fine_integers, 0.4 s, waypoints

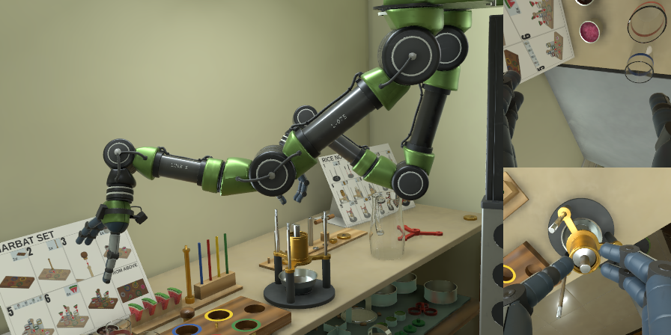R 492 -82 283, -5 -4 -100, -71 -70 7, 27, tips 0 -22 145, 12 21 146, -12 21 147. L 728 507 275, 47 14 -87, -80 49 -35, 126, tips 0 75 145, 12 -74 147, -12 -74 147. Base. Camera -213 1584 744, 44 -88 -20, -90 -43 -5
49164,-8239,28259,28446,-11868,-479,2659,0,-2237,14530,1152,2146,14641,-1151,2117,14651,72785,50652,27503,-13684,22592,-1737,12610,0,7517,14544,1152,-7407,14654,-1152,-7407,14654,0,0,0

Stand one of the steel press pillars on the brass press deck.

58817,-21752,21688,27938,-13153,-361,2685,0,-2197,14519,1152,2127,14639,-1152,2107,14656,72818,50573,27522,-13677,22594,-1713,12610,0,7519,14542,1152,-7410,14652,-1152,-7410,14652,-3,-3,-3
